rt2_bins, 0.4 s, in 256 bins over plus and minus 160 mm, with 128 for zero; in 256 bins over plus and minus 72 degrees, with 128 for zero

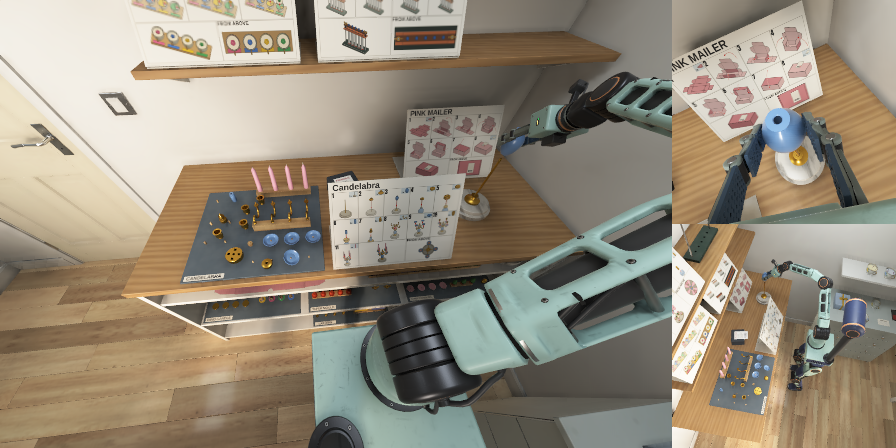R 558 -502 311, 65 -16 -74, -23 -97 1, 54. Base. Head -7 53. Camera -6 126 713, 60 -7 -80, -11 -99 0

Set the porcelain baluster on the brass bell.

0 127 129 116 128 128 128 173 128 128 128 128 128
